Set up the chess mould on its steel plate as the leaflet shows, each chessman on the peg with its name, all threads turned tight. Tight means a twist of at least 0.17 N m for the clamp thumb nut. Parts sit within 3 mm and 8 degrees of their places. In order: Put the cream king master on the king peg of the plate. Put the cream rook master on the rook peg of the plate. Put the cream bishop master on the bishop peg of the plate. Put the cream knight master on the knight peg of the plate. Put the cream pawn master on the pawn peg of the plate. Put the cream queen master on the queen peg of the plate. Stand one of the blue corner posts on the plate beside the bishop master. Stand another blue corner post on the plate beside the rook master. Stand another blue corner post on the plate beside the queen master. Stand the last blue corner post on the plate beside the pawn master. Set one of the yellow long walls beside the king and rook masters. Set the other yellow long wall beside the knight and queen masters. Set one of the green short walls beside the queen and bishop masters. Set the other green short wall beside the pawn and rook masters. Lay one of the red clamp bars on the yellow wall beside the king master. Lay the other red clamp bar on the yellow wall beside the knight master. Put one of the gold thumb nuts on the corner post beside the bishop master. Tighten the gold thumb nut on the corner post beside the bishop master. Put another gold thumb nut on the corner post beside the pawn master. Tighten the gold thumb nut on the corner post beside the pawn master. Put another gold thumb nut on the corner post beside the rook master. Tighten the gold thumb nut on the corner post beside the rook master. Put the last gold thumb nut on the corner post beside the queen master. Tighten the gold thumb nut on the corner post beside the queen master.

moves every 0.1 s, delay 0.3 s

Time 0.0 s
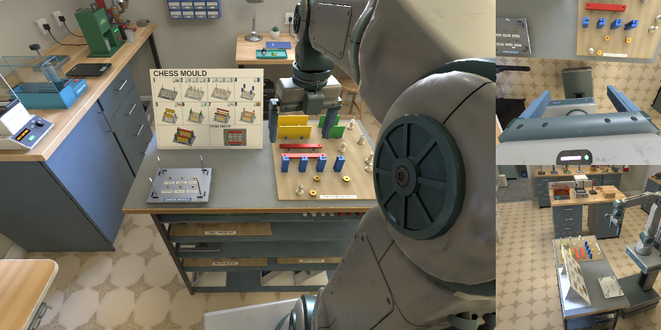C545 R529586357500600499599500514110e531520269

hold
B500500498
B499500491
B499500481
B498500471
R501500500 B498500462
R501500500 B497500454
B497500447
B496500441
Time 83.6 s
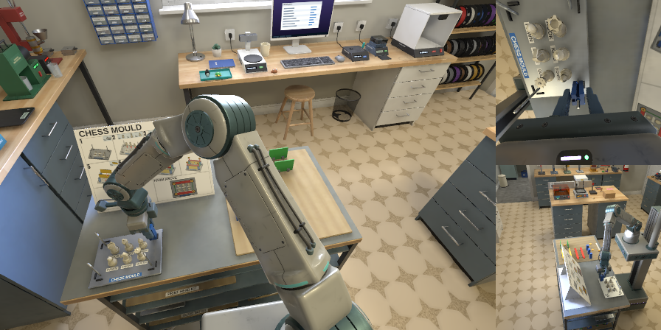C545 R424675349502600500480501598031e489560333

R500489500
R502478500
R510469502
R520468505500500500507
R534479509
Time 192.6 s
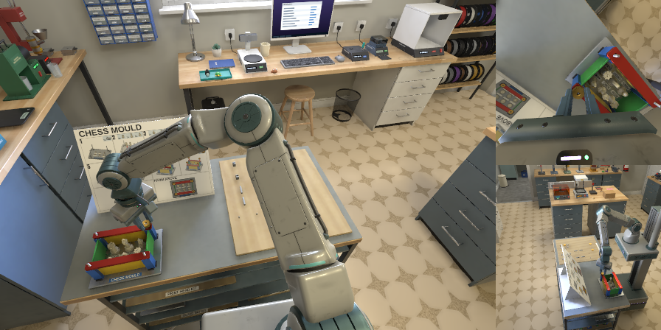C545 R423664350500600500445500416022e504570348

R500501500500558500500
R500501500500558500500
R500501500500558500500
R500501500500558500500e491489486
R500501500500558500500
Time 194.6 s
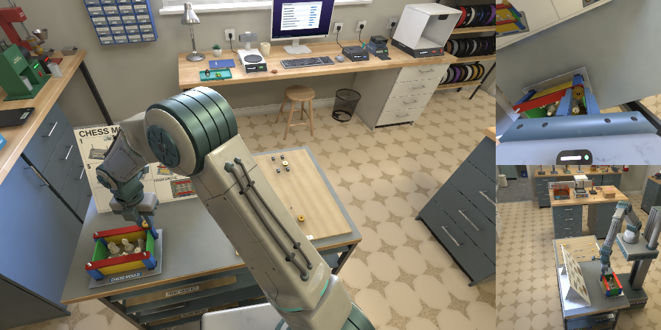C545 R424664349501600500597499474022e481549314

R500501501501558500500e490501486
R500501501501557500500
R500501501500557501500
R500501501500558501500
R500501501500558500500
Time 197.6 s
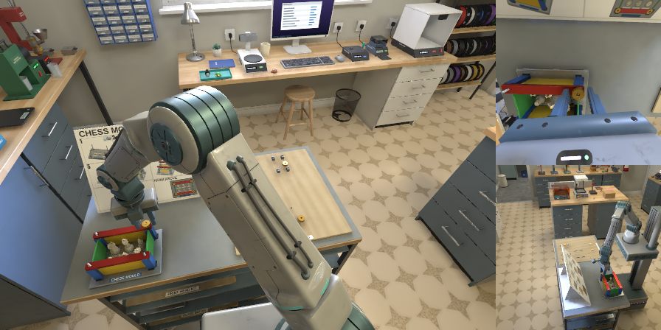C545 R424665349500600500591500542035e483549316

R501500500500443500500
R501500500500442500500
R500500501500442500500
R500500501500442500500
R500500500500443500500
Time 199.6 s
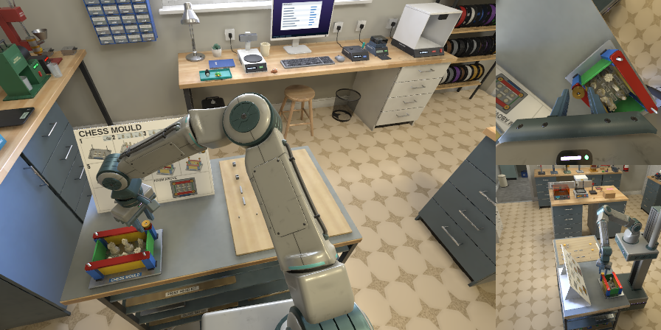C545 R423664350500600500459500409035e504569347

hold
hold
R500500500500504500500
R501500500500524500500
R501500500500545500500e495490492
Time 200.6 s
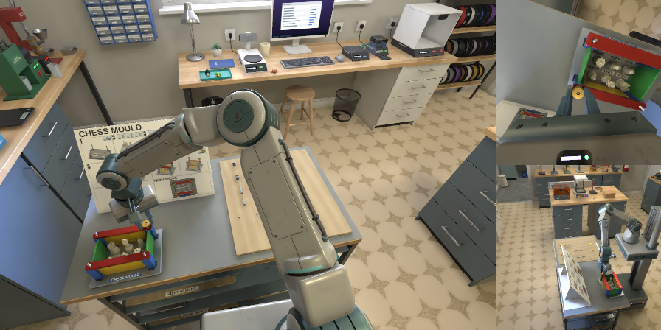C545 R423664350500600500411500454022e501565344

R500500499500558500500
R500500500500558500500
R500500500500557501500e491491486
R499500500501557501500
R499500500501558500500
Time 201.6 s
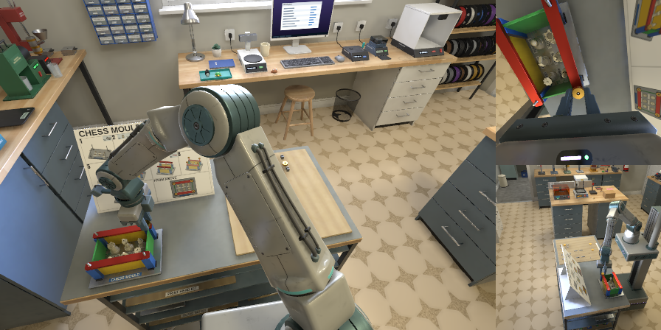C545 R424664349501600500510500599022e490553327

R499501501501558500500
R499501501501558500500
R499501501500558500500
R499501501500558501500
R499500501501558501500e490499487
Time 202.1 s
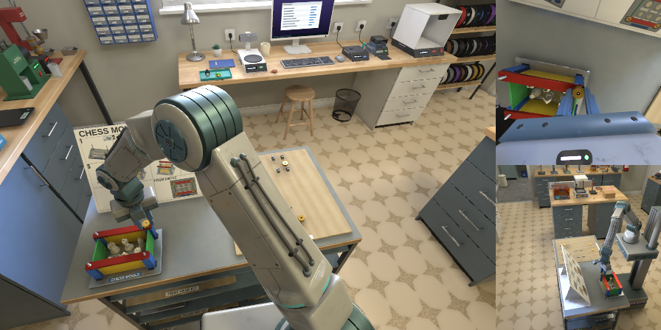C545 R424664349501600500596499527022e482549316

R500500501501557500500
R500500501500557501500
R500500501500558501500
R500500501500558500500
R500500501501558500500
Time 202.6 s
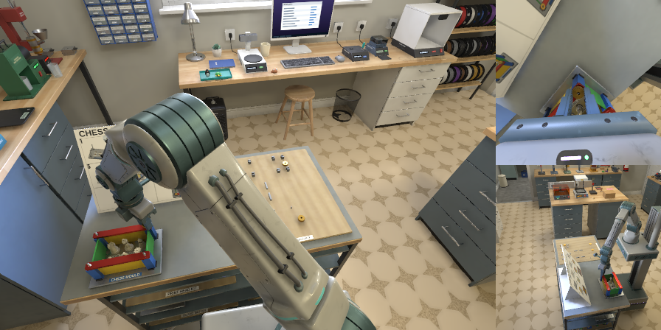C545 R424665349501600500577499437022e478549310

R500500501500558500500
R500500501500558500500
R501500501500554500500
R500500500500534500500
hold
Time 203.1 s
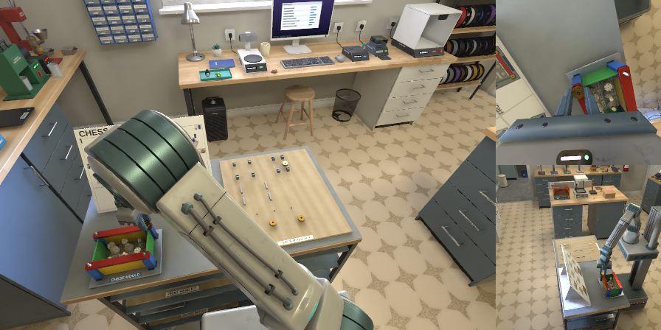C545 R424665349500600500480500402022e472550301

hold
hold
R500500500501500500513
hold
R501500500500500500500
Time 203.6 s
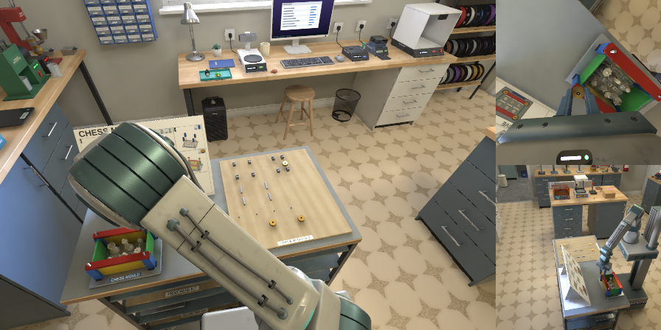C545 R424665349500600500443500418022e468551297

hold
R500500500500487500500
R500500500500464500500
R500500500500448500500
R501499500500443499500
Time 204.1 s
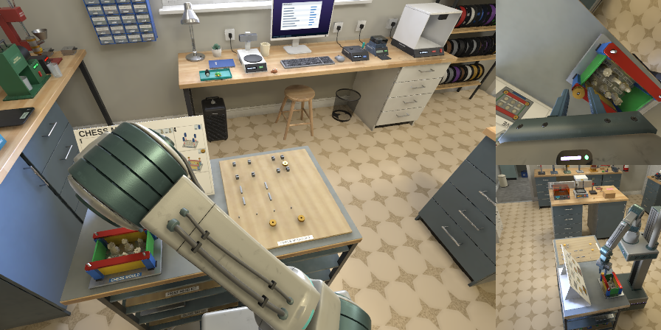C545 R424665349500600500449500414035e469551297

R501499500500442499500
R500500500500442500500
R500501500500442500500
R500500499500442500500
R500500500500442500500
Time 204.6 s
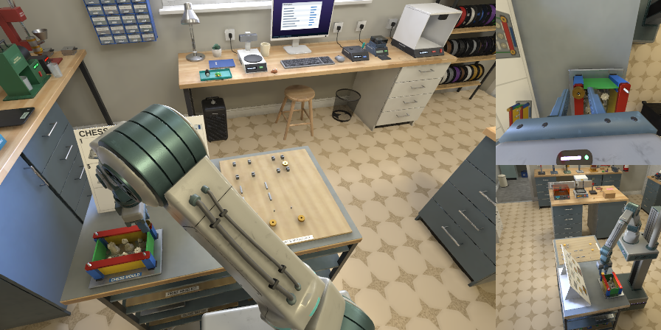C545 R424665349501600500537500407035e474549304

R501500500500442499500
R501500500500442499500
R500500500500442500500
R500500500500442500500
R501500500500442499500
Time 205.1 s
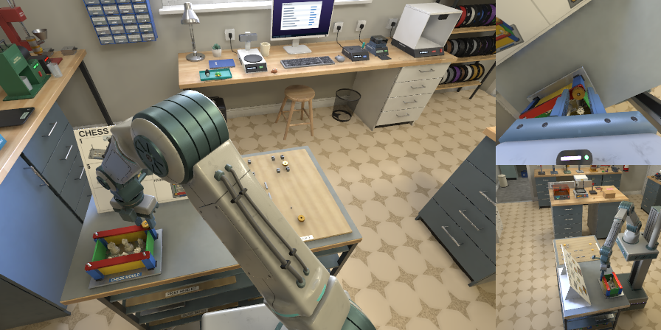C545 R424665349501600500599499490035e480549312

R500500500500442499500
R500500500500442500500
R501500500500443500500
R501500500500443499500
R500500500500442499500
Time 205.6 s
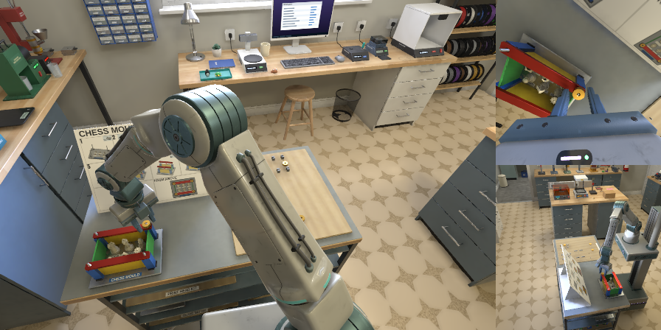C545 R424665349500600500556499583035e486550320

R500499501500442500500
R500499501500442500500
R500500500500442500500
R500500500500442500500
R501500499500442499500
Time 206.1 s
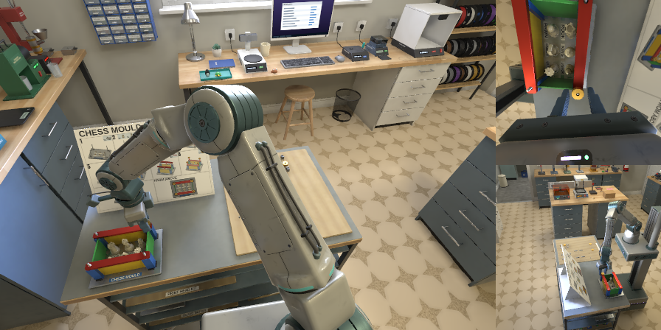C545 R424664350500600500444500583035e493555331

R500500500500442499500
R499501500500442500500e511516518
R500500500499442500500
R501500500500442500500
R500500499500442500500
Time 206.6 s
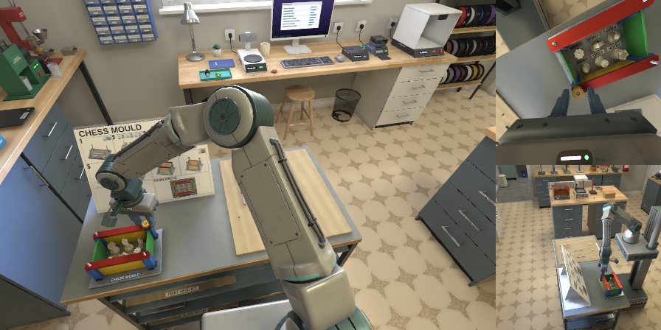C545 R424664350501600500400501500035e497559337

R499500499500442500500
R500500500500455500500
R500500500500478500500
R500500499
hold
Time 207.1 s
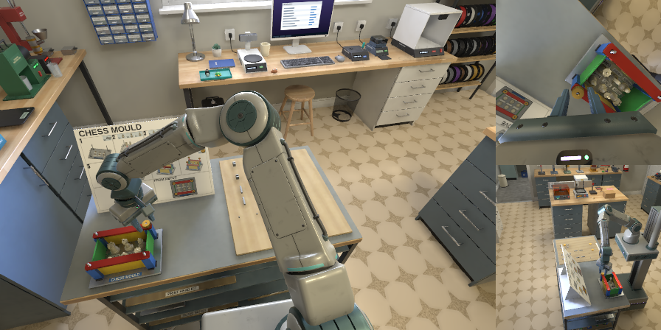C545 R423664350500600500451500413035e503567345

hold
R500500500500500500465
R500500500
hold
hold
R500500500500514500500
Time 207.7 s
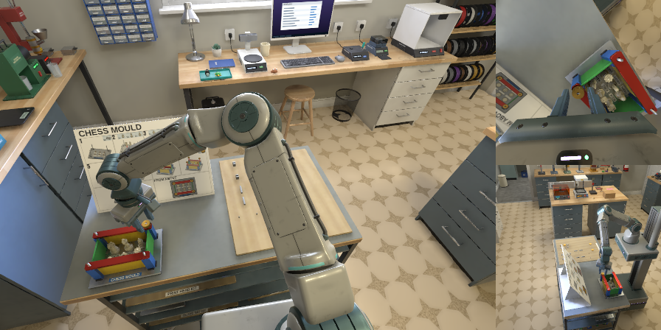C545 R423664350500600500461500408023e503568346

R500500500500538500500
R500500500500554500500e494488490
R500500500500559500500
R500500500500560500500
R500500500500560500500
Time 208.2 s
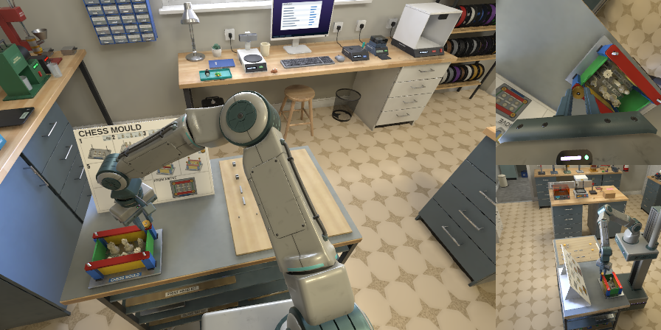C545 R423664350500600500439500421021e502566345

R500500500500560500500
R500500500501560500500
R500500500501560500500
R500500500500560500500
R499500500500560501500
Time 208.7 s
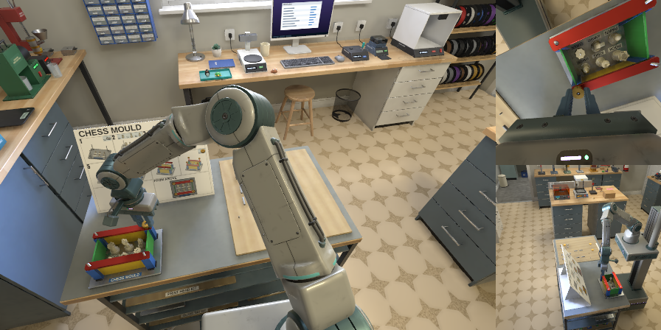C545 R424664350500600500402501519021e497559337

R499500500500560501500
R499500500500560500500e490493485
R499500500501560500500
R499501500500560500500
R499501500500560501500
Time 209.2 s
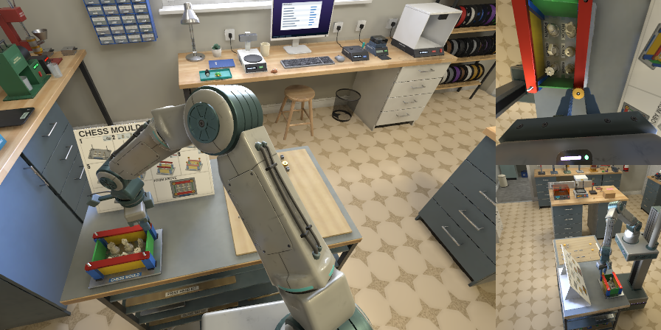C545 R424664349500600500475501597021e491553328

R499501501501560501500
R499501501500560500500
R499501501500560500500
R499501501500560500500
R499501501501560501500
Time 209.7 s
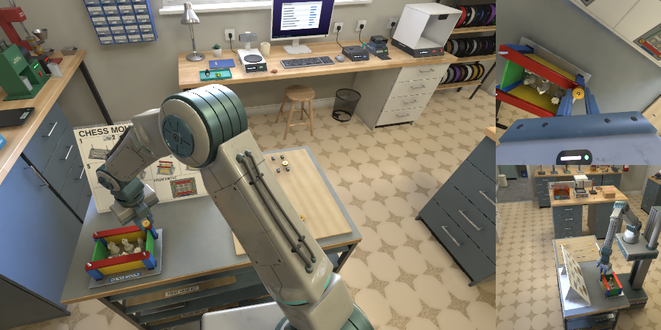C545 R424664349500600500583500556021e483550317

R499501501501560501500
R500501501500560501500
R500501501500560501500
R500500501500560501500
R500500501501560500500
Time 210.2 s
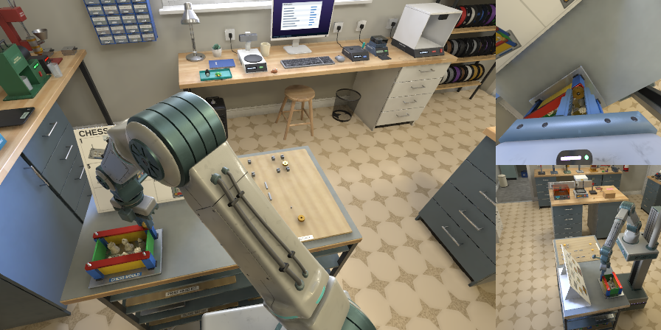C545 R424665349501600500592499460021e478549310

R500500501501560500500e489502486
R500500501500560500500
R500500501500548501500
R500500501501524500500
R501500500501507500500
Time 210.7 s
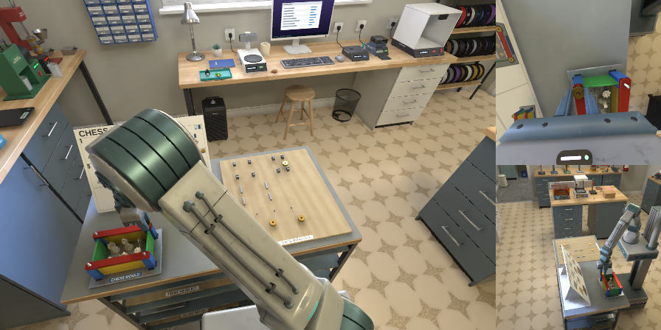C545 R424665349501600500505500400022e472550302

hold
hold
R501500500500512500500
R501500500500522500500
R500500500500517500500
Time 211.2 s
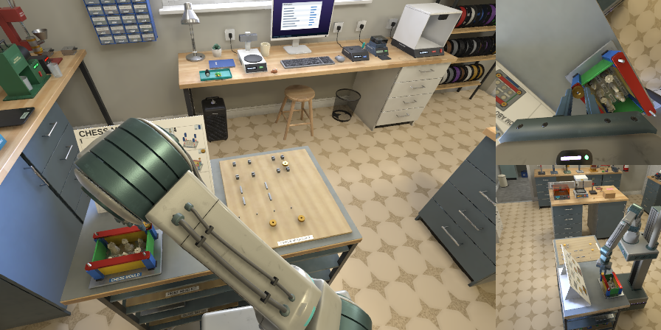C545 R424665349500600500463500407022e470550298

hold
hold
hold
R500499500500500500513
hold
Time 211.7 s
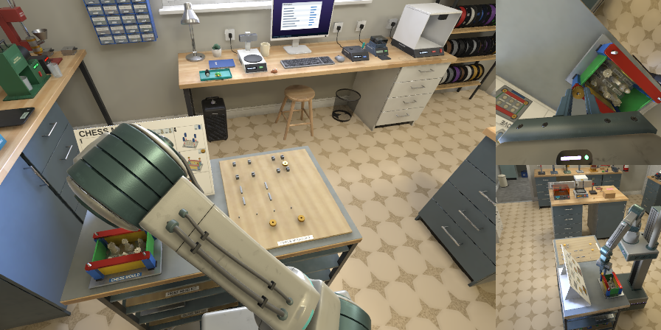C545 R424665349500600500445500417022e468551297

hold
hold
R500498500
R501489501
R505480501500497500500
R522481503500486500500
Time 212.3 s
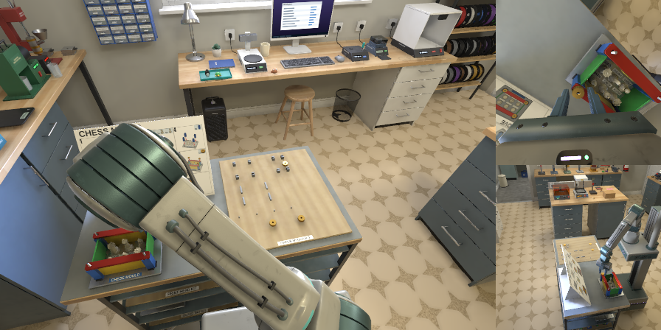C545 R424665349500600500445500417035e468551297

R540490505500474499500
R551498507500468499500
R553504507500466500500
R553506506500465500500
R553506506500465499500
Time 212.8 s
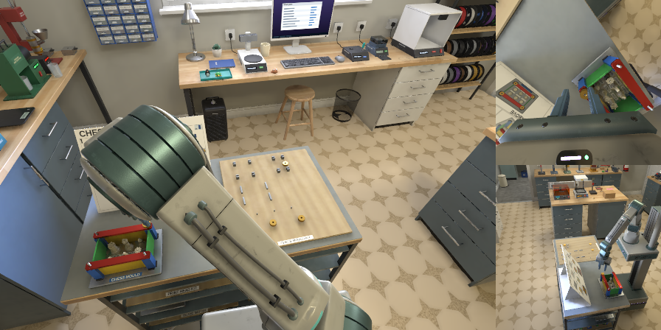C545 R435658351501600500468500405035e479542298

R553506507499465499500
R553506507499465499500
R553506507500465499500
R553505506500465499500
R553505506500465499500
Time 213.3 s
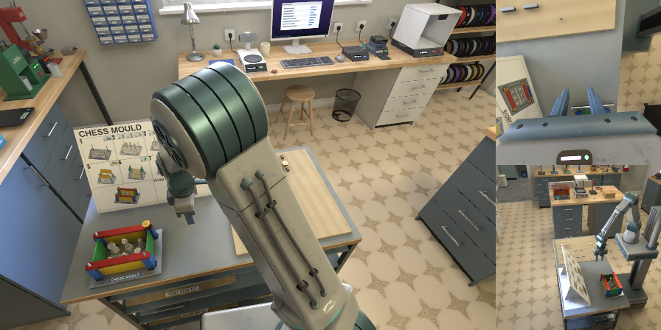C545 R461661354500600500526500403035e493537304

R553506507499466499500
R553506507499466499500
R553506507500465499500
R553506507500465500500
R553506507499466500500
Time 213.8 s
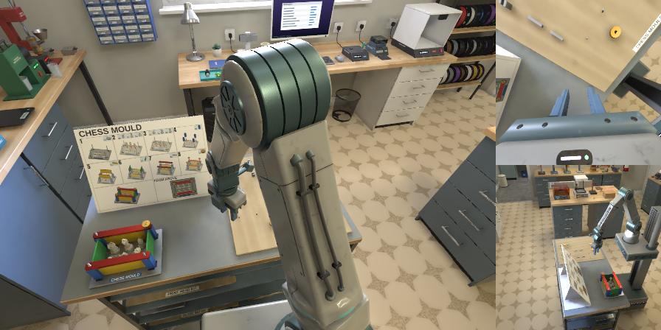C545 R492664358501600500582499443035e512533312

R548509506499469499500
R539512504500474499500
R523515502500484499500
R509515501
R501510501
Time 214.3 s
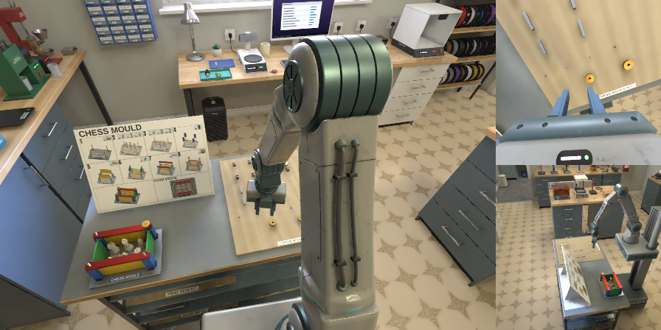C545 R516667361501600499600499496035e526533316

R499503501500500500500
hold
hold
R500508500
R499516499
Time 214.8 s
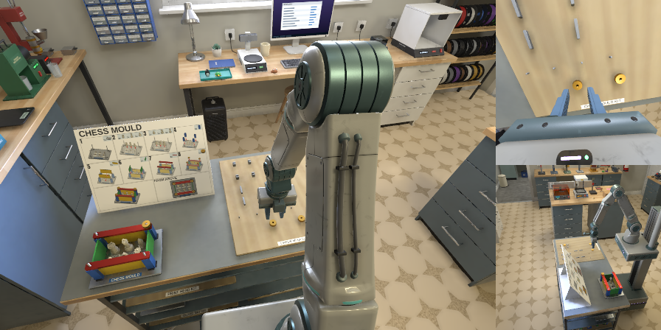C545 R523673362501600499599499511035e530536322

R499521499
R499520499501500500500
R500516500
R500512500
hold
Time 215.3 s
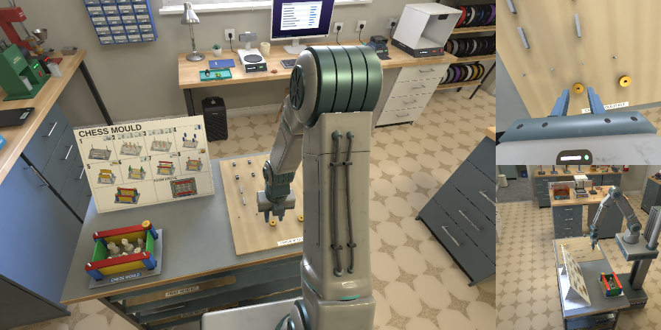C545 R522680361501600499599499511035e528541328

hold
hold
R500500500
R500500500500500500465
R500500500
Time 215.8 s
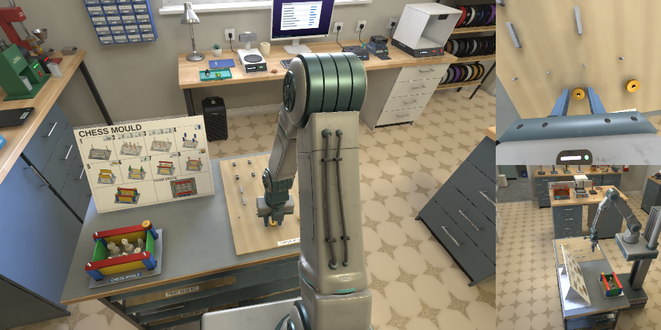C545 R522684361501600500599499511035e527543330

hold
hold
R500498500
R500490500
R498481499500497500500
R487473495500487500500
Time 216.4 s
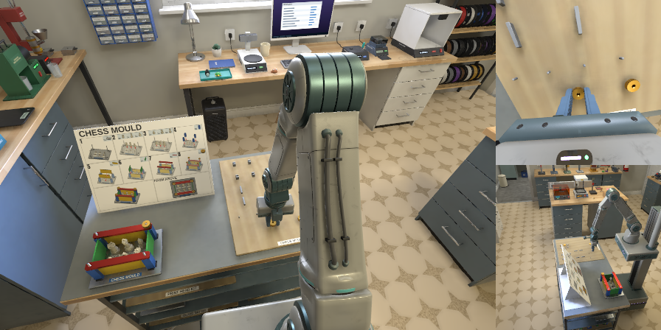C545 R522684361501600500599499511022e527543330

R475470492499474500500
R462477487499461500500
R454487485499452500500
R451492484499449500500
R450492484499448500500
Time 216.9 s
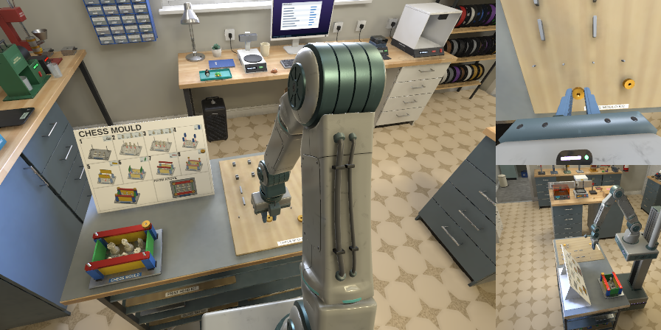C545 R517673360501600500595499530022e527536321

R450492483500448500500
R451492483500448500500
R450492483499448500500
R450492484499448500500
R451493484499448500500
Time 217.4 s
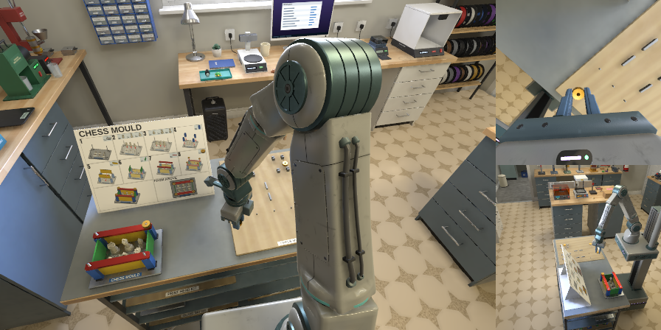C545 R491668351502600500532499595022e522534317

R451492483499448501500
R451492483499448501500
R451492484500448500500e488516518
R450492484500448500500e485519520
R450492484499448501500
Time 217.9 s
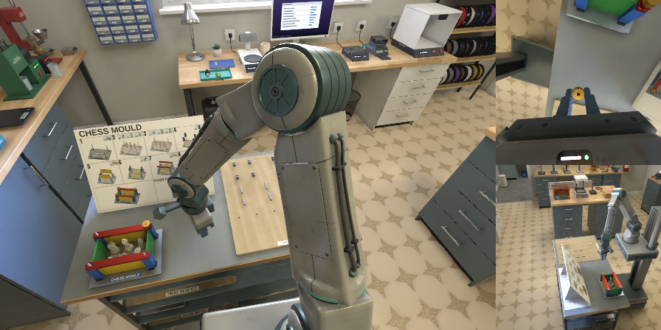C545 R462663342501600500432501573022e515539323

R451493483499448501500
R451493483500448500500
R451492483500447500500
R450492483500447501500
R451492483500448501500
